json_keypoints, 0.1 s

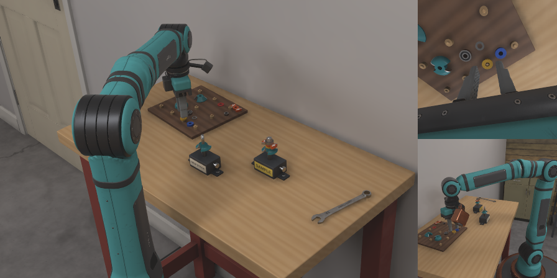R 446 367 48, 0 0 -100, -37 -93 0, 30. Camera -361 -1001 957, 46 71 -54, 81 -59 -8
{"arm": {"points": [446.0, 366.2, 168.4, 454.8, 389.9, 48.5, 436.5, 343.3, 48.4]}}

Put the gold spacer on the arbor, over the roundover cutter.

{"arm": {"points": [445.9, 365.8, 167.1, 454.7, 389.4, 47.1, 436.4, 342.8, 47.0]}}
